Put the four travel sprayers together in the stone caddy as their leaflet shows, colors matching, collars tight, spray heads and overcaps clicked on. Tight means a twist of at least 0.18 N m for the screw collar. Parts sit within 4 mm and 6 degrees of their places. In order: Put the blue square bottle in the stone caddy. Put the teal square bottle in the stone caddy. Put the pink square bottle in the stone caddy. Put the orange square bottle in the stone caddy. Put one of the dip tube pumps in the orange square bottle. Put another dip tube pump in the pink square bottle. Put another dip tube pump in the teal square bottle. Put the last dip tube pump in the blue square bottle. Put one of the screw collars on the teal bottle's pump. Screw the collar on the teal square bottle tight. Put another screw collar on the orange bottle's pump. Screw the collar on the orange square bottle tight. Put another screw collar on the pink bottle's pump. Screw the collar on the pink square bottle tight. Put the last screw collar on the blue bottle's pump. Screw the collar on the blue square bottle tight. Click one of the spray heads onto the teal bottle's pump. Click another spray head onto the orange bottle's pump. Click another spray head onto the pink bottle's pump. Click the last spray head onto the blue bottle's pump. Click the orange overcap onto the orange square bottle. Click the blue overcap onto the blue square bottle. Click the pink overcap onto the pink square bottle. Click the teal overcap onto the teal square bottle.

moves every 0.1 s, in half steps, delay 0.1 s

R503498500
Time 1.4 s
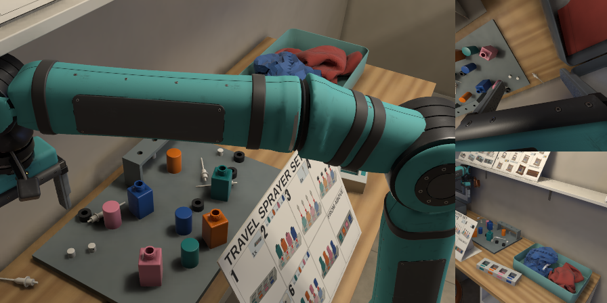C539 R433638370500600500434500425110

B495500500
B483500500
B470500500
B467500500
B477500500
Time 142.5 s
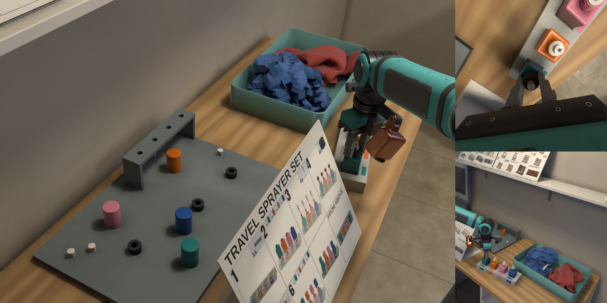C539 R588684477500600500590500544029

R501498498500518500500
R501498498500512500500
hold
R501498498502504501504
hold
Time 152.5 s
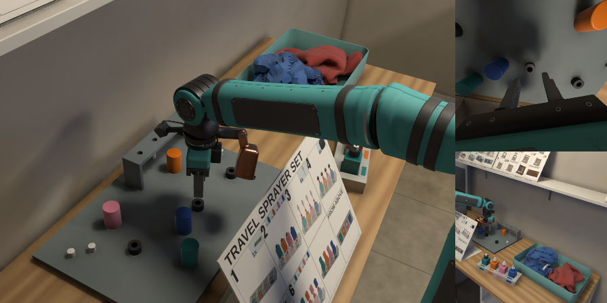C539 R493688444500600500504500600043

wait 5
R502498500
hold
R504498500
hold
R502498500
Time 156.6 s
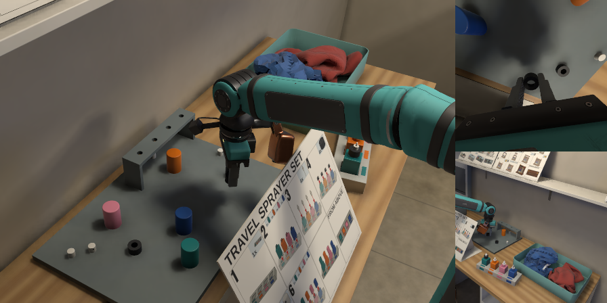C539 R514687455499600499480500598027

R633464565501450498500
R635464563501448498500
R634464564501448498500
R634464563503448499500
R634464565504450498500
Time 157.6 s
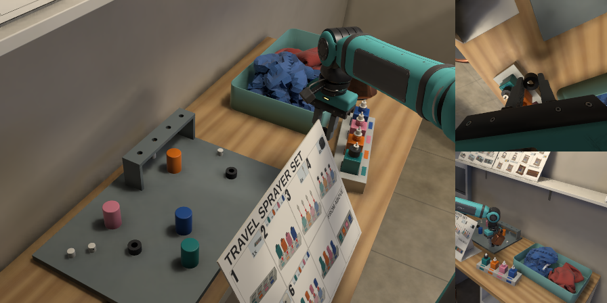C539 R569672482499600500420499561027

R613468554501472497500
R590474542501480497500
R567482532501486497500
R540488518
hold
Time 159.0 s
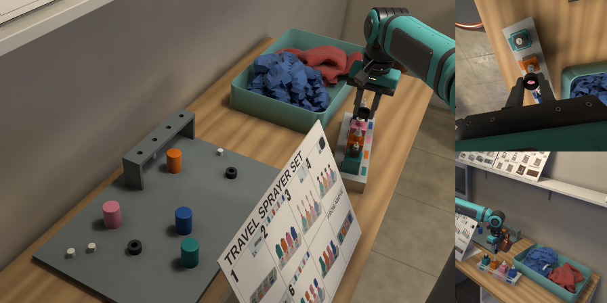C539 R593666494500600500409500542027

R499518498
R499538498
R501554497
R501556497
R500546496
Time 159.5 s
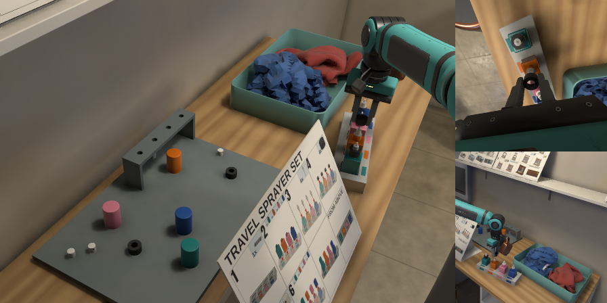C539 R593673494500600500409500542027

R500538496
R499526498
R501518497
hold
R501502497
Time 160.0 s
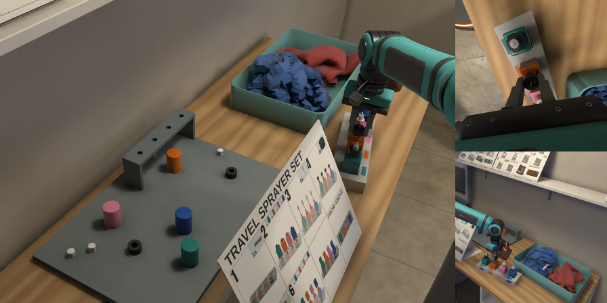C539 R593680494500600500409500542027

R498500496
hold
hold
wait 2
R501498497500502500500
R502500499502516495500
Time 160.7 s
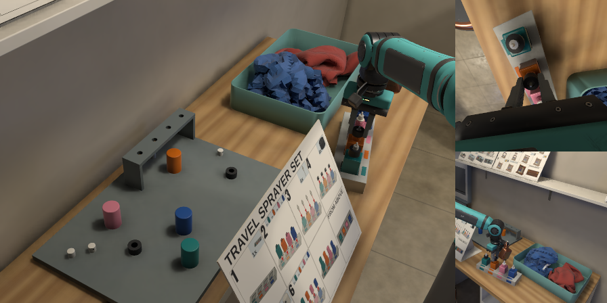C539 R593681494500600500409500542027

R502500499507534492500
R500500500513546498500
R499498498515550510500
R499498498505552521500
R497498497491552523500
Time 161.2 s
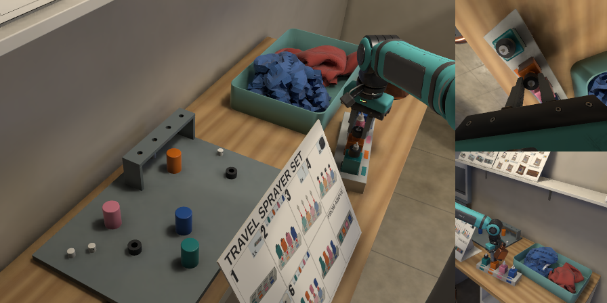C539 R593681494500600506423496564027

R499498496477552513500
R501498496472550498500
R501498496477550481500
R502496497491552471500
R502498497510552473500
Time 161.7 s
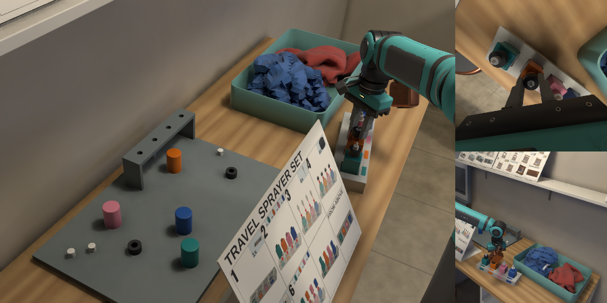C539 R593681494498600494453504588028

R504498497522552482500
R501498496522552500500
R501496498517552513500
R500498500505556515500
R500500500497560510500
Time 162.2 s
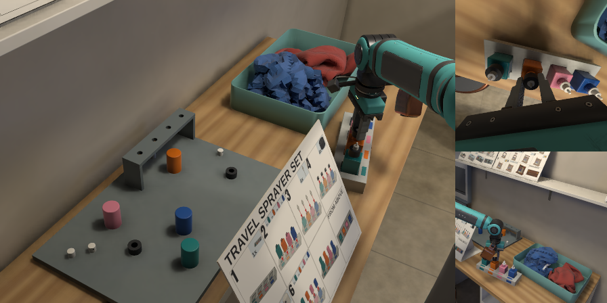C539 R593681494503600503489497599027

R498500500494566506500
R498502500494568502500
R500500498498552502500
R499500496
hold
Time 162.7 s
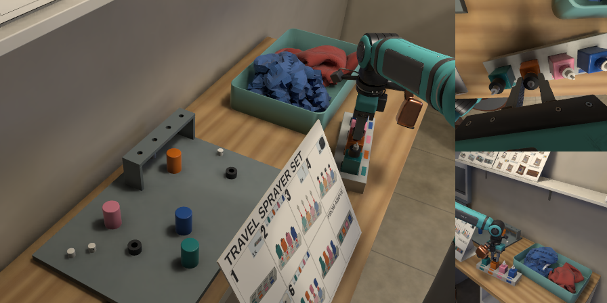C539 R593681494501600500532500595027

hold
hold
R499500498499534503500
R499502498499570503500
R499502498501598502500
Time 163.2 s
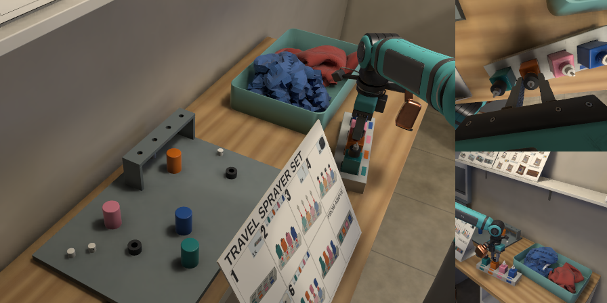C539 R593681494501600500543500590027

R498502497501608502500
R498502497501610502500
R500502497501604501500
R499502497501574503500
R499502497499540502500
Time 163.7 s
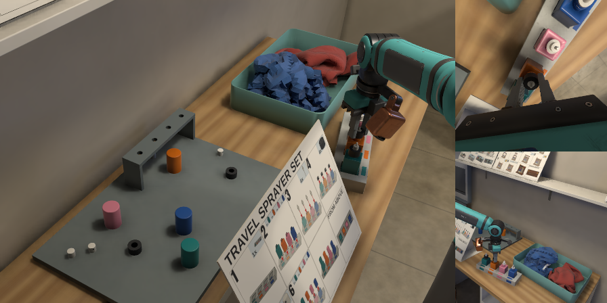C539 R593682494501600500593500536027

hold
hold
hold
hold
R501500498502454501510
R501500498501408502507
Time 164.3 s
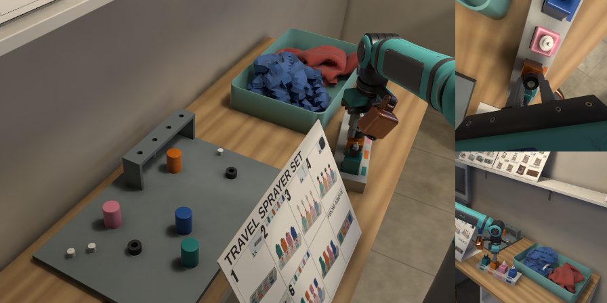C539 R593682494500600499597500526027

R501498498501372503500
R499496497500362500500
R500496497500360500500
R500498497502360499500
R501498497500360500500
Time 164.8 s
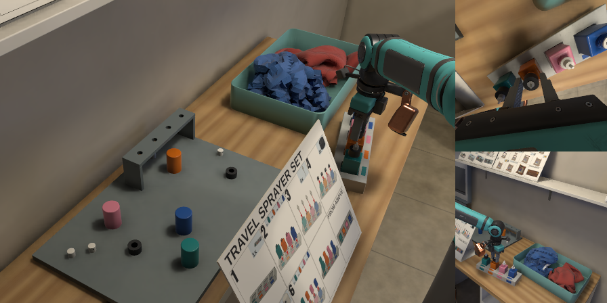C539 R593682494500600500549500587034

R501498497502360499500
R500496498500360500500
R500496498502360500500
R499496497502358501500
R499498497502358501500
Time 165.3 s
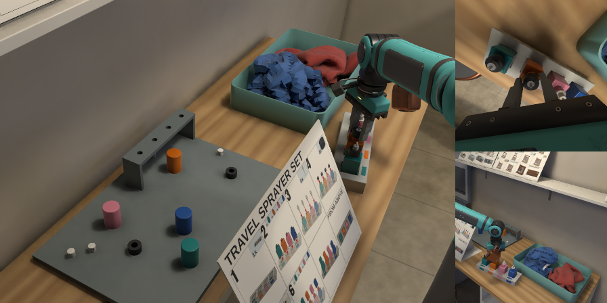C539 R593682494500600499451501587034

R500498497500360500500
R500498497500360500500
R501498497500360500500
R501496496500360502500
R500496496500360502500
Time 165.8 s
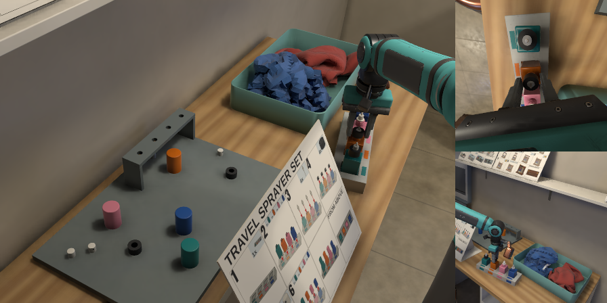C539 R593682494500600500400500504034

R500496498500360502500
R501498498502358501500
R501498498502358501500
R500498497501360501500
R501498497500360500500
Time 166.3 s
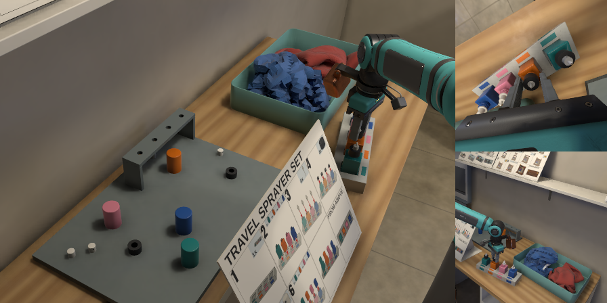C539 R593682494500600500444500417034

R501498497500360500500
R500498498500360500500
R500496498500360500500
R500496498500360500500
R501498498500358500500
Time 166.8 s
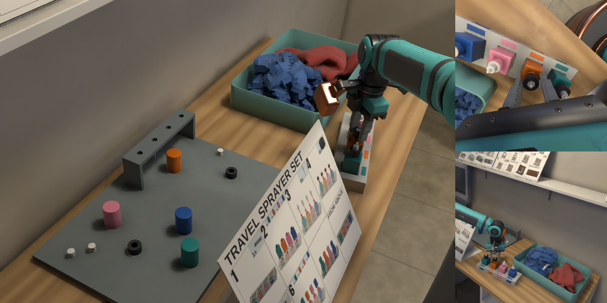C539 R593682494500600500541500409034

R500498497500358500500
R500498497500380500500
R501498497500422500500
R501498497500484500488
R500498498500552500500
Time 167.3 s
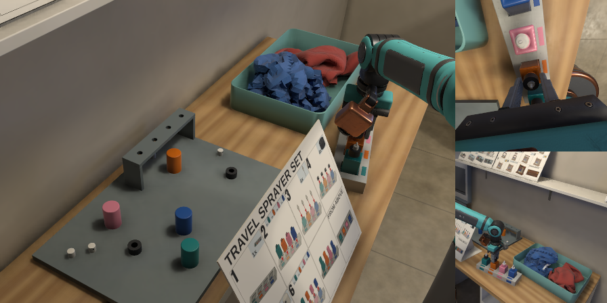C539 R593682494500600500597500477034

R500498498500604500500
R499498498500630500500
R499498498500640500493
R500498497500640500504
R500498497500640500500
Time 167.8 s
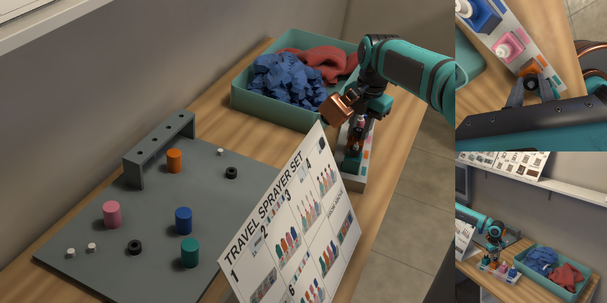C539 R593682494500600500565500424028

R499498497500640500500
R501498498500642500500
R500498498502642500500
R500498498502642500500
R499498498502640499500
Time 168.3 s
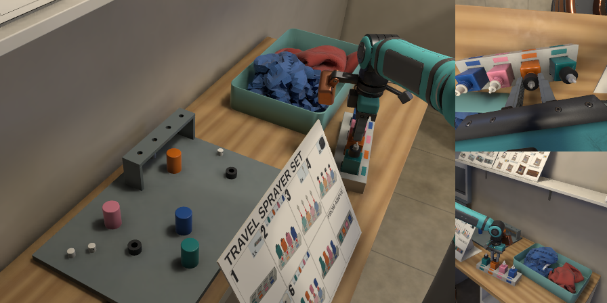C539 R593682494500600499469499405028

R501498497500640500500
R500498497500640500500
R500498497500640500500
R499498497501640498500
R499498496500640498500
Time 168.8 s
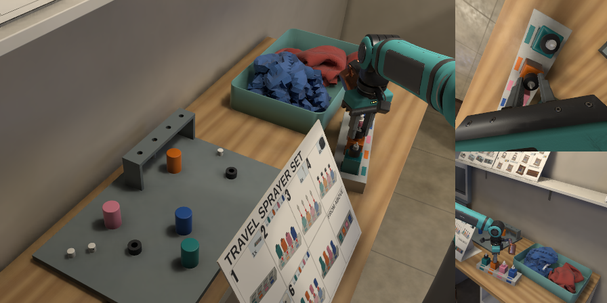C539 R593682494499600500403499477028

R500498496500642500500
R500498498500642500500
R499498498500642500500
R499498498500640500500
R500498497500640500500
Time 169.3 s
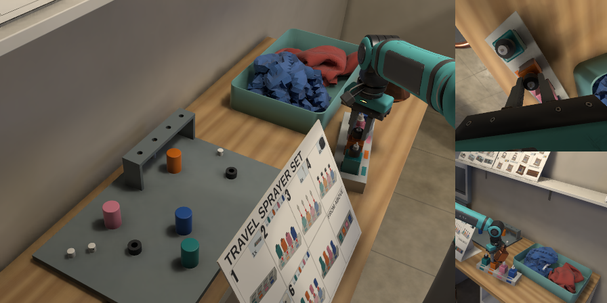C539 R593682494500600500429500571028

R499498497499640502500
R499498497499640502500
R498498498500640500500
R500498498500642500500
R500498498500642500500
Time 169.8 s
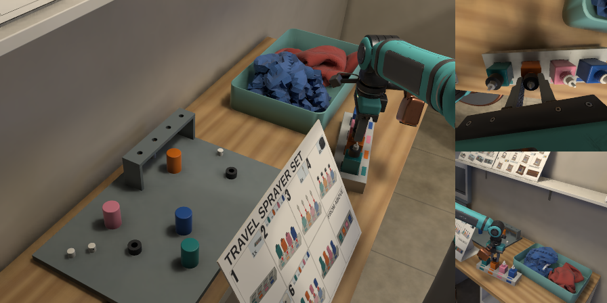C539 R593683494500600500523500597028

R499498498501642502500
R500498497500638500500
R500498497500604500500
R499498497499560502500
hold
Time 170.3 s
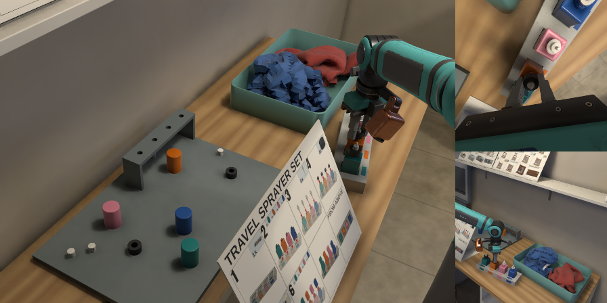C539 R593683494501600500594500535027

hold
hold
hold
R501498498502454501510
R501498498502410501507
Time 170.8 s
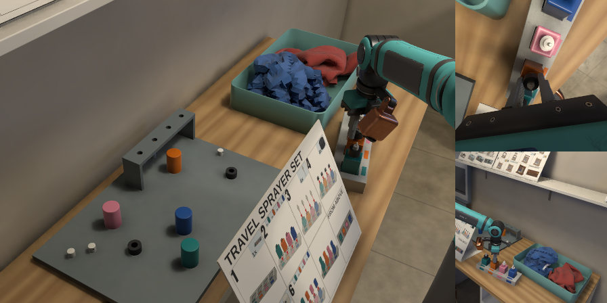C539 R593683494500600500596500526027

R501496498500374500500
R499496497500362500500
R500496497500360500500
R500498497500360500500
R501498497500360500500
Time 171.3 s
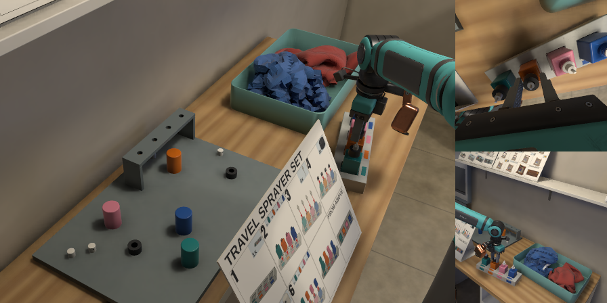C539 R593683494500600500540500592034

R501498497500358500500
R500498498500358500500
R500496498502360500500
R499496497502360501500
R499496497502360501500
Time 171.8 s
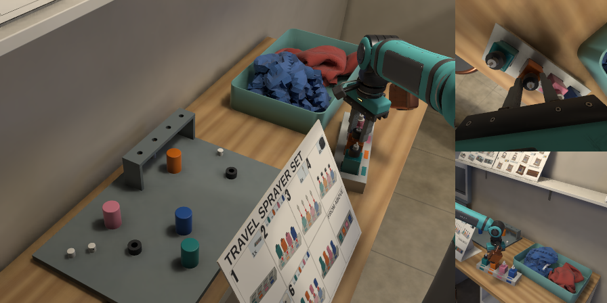C539 R593683494500600500443500582034

R500498497502360501500
R500498497500360500500
R501498497500360500500
R501498498500358500500
R502498498500358502500
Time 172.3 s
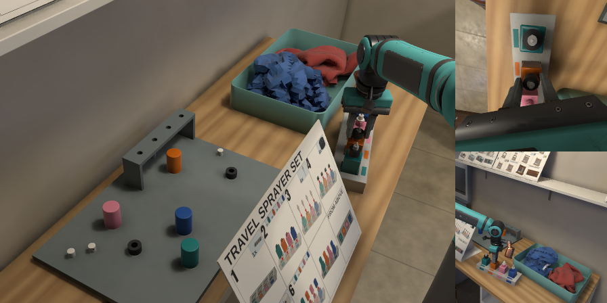C539 R593683494500600500400500494034

R500496498502360502500
R499496497501360503500
R499496497502360501500
R500498497500360500500
R501498497500360500500
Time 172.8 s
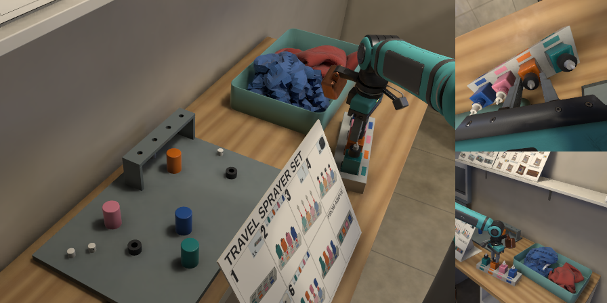C539 R593683494500600500453500412034

R501498497500360500500
R502498498500358500500
R500498498500358500500
R500498498500360500500
R499496497500360500500
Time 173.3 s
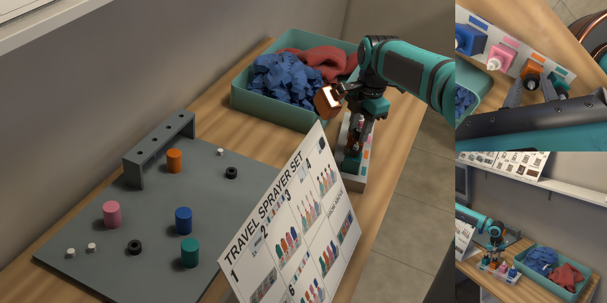C539 R593683494500600500551500414034

R500496497500360500500
R500496497500380500500
R501498497500422500500
R501498497500484500488
R501498498500552500500
